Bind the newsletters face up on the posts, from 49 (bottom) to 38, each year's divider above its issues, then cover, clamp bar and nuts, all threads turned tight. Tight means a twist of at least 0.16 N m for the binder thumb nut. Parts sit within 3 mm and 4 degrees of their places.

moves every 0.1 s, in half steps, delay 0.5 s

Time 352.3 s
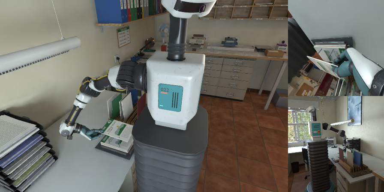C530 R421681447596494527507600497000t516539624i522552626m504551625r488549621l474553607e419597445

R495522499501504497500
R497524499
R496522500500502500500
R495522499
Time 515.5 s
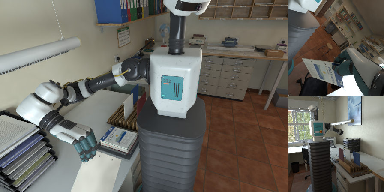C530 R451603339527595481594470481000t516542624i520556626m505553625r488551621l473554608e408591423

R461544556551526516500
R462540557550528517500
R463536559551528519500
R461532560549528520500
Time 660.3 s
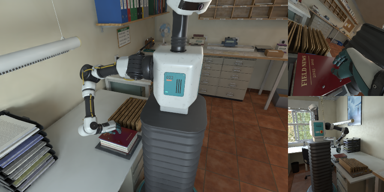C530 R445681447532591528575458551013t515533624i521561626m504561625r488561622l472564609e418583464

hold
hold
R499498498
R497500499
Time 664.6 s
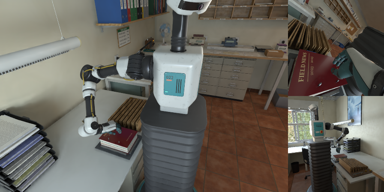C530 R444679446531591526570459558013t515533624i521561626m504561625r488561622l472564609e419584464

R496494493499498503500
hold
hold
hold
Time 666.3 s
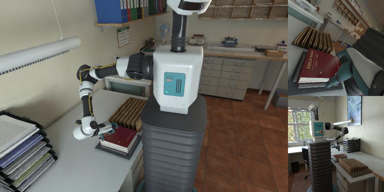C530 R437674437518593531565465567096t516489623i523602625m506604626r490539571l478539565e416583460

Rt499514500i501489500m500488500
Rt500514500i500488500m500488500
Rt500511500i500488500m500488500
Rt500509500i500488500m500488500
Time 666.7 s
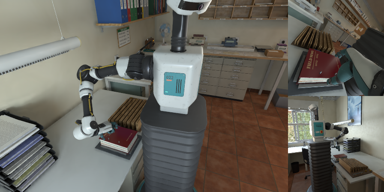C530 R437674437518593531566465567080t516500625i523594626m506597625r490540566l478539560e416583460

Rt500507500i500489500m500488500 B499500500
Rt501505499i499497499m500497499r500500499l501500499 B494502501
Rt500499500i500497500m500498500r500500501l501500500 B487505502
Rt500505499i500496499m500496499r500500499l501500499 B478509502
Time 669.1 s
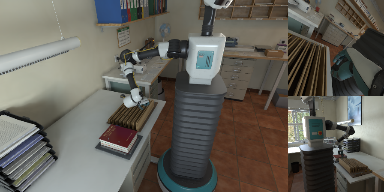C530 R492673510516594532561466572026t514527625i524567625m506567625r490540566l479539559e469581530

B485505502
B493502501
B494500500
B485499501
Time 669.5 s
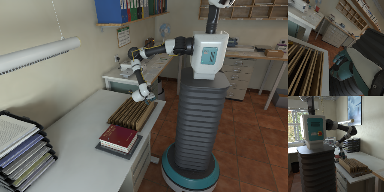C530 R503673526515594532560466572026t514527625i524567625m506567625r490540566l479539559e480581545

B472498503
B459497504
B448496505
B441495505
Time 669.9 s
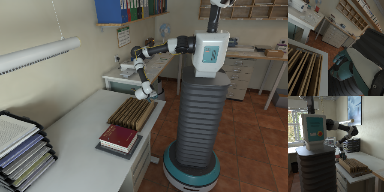C530 R507673532515594532559466573026t514527625i524567625m506567625r490540566l479539559e483582551

B436495506
B435495506
B435494506
B436494506
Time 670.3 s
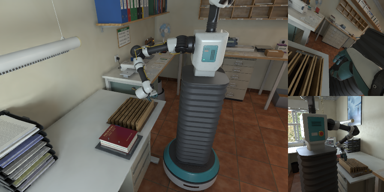C530 R508673540515593533559465573026t514527625i524567625m506567625r490540566l479539559e484581560

R502498499 B442495505
B449496505
B459497504
B471498503
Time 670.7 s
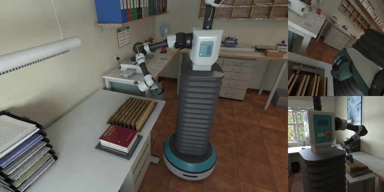C530 R510673566514594532558466574026t514527625i524567625m506567625r490540566l479539559e486581584

B484499501
hold
hold
hold
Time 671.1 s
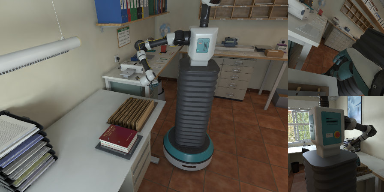C530 R512673590514594532556466575026t514527625i524567625m506567625r490540566l479539559e488581607

hold
hold
hold
hold
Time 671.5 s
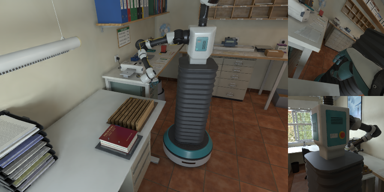C530 R513673597514594533556466575026t514527625i524567625m506567625r490540566l479539559e489582615

hold
hold
R497504490497498502500
R489514486490494503500
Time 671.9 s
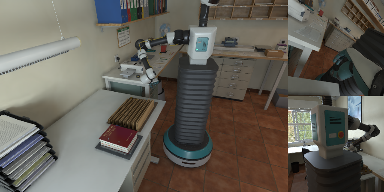C530 R513673596514593533556465575026t514527625i524567625m506567625r490540566l479539559e488581614

R480526474481490507500
R472538465473486509500
R463548452467482510500
R458552448467478510500
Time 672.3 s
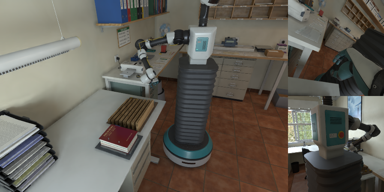C530 R513673596514593533556465575026t514527625i524567625m506567625r490540566l479539559e488581614

R462550451468478509500
R467542457473480509500
R476530468481486507500
R485518479487490505500
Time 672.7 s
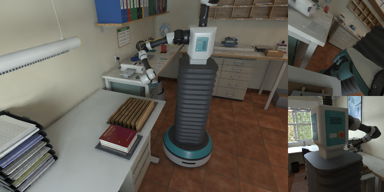C530 R509678592508597523552476582026t514527625i524567625m506567625r490540566l479539559e491586618

R496506489
R500500496
hold
hold
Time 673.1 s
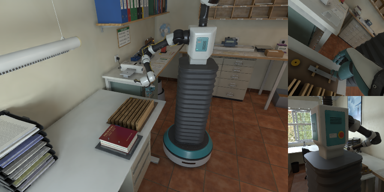C530 R501689582501600503541497591026t515527625i524567625m506567625r490540566l479539559e499600623

hold
R499504498
R499512498501500502500
R499524498
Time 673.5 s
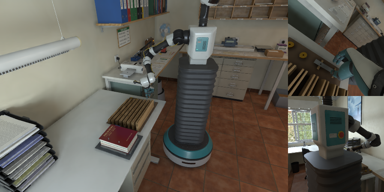C530 R499691579499600497537503593026t515527625i524567625m506567625r490540566l479539559e501603624

R499534498503500501500
R500540500504500500500
R504538500504500500500
R504532500
R504526500
R502520499
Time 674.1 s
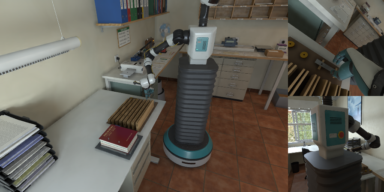C530 R498694579499600497537503593026t515527625i524567625m506567625r490540566l479539559e504608624

R502516499
R502512499500500500500
R502506499
hold
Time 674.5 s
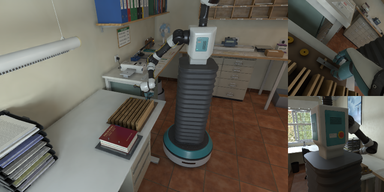C530 R498702580499600500538501593026t515527625i524567625m506567625r490540566l479539559e513619622

hold
R502498499
hold
hold
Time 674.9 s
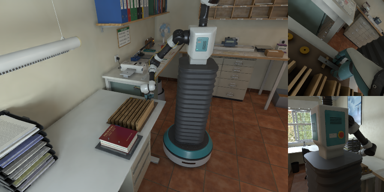C530 R498706580499600500537501593026t515527625i524567625m506567625r490540566l479539559e517623621

Rt500506500i500495500m500495500
hold
Rt500506500i500495500m500495500
Rt500506500i500495500m500495500
Rt500501500i500495500m500495500
Rt501504499i500499500m500499500
Rt501509497i499498499m500498498r500500499l500500499
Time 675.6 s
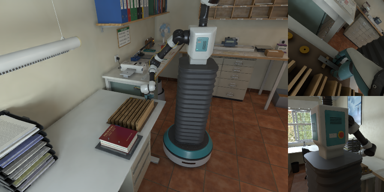C530 R498706580499600499537501593024t515527625i524566625m506566625r490540566l479539559e518623621

Rt502514496i499497498m500497498r500500497l501500497
Ri499495498m500495498
Ri499493498m500494498r500500497l501501497
Rt501512496r500500497l501501498
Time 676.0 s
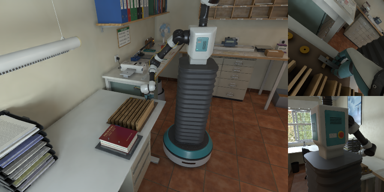C530 R498706580499600499537501593015t514530625i524561626m506561626r490540566l479539559e517623621

Rl500500498
Rr500500497l500500498
hold
Rr500501497l500501498
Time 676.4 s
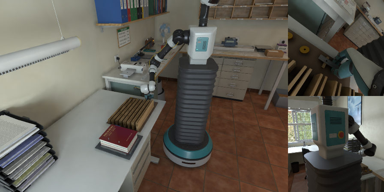C530 R498706580499600499537501593014t515533624i523562625m507562625r490540563l479539557e517623621

hold
hold
Rr500500499l501499501
hold
hold
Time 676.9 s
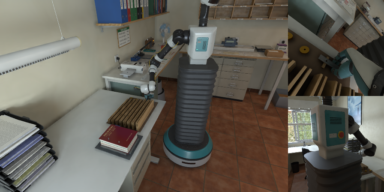C530 R498706580499600500537501593013t515533624i523561626m507561625r490540559l479540554e518623621

Rl501499501
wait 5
R501494497
R501486497
R499470498
R498454497
R496436493
R503424489498502501500
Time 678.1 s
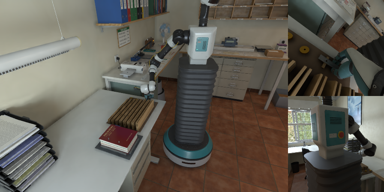C530 R498706580499600499537501593013t515533624i523561626m507561625r491541558l479539554e517623621

R518416480498508501500
R539414468501514502500
R558416452505524501500
R570416442506532503500
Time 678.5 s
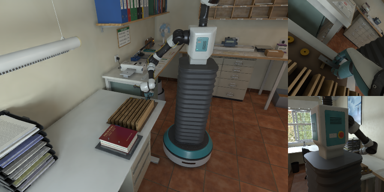C530 R498700579499600499537501593013t515533624i523561626m507561626r491541558l479539554e513619622

R570422442509536504500
R563428449510534506500
R547446461509526504500
R530464476506516503500
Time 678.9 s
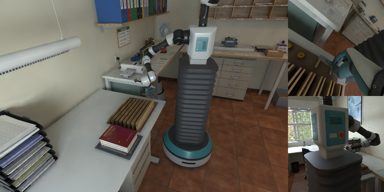C530 R502685575497600499543502590013t515533624i523561626m507561626r491541558l479539554e499601622

R518482487503508501500
hold
hold
hold
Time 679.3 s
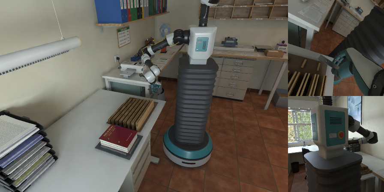C530 R514670565494600506562499578013t515533624i523561626m507561626r491541558l479539554e495598615

hold
hold
R502496499 B502500500
B509499500
B519499500
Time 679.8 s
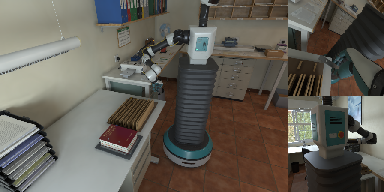C530 R517667563494599508566498575013t515533624i523561626m507561626r491541558l479539554e495600613

B528498500
B536498501
B544497501
B548497501
B550497500
B549497500
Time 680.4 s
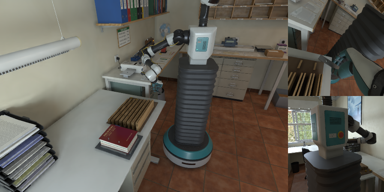C530 R516667561494600508566498575013t515533624i523561626m507561626r491541558l479539554e494600609

B548497501
B543497501
B537498501
B529498500
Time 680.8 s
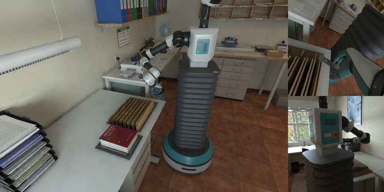C530 R513667542494599508566498575013t515533624i523561626m507561626r491541558l479539554e491601592

B519499500
R503496505 B509500500
hold
hold
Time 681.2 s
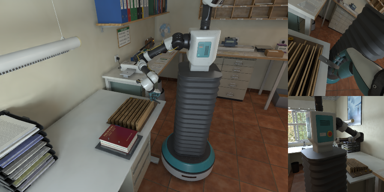C530 R509667523494599508566498575013t515533624i523561626m507561626r491541558l479539554e487600573

hold
hold
hold
R498500489499504503500
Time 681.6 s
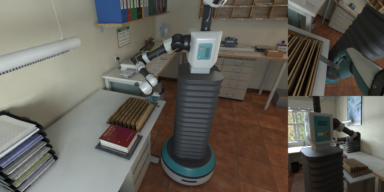C530 R507667513494599509566497575013t515533624i523561626m507561626r491541558l479539554e485599564

R494502485499510505500
R487506475496520509500
R480510466493528511500
R473514453490536515500
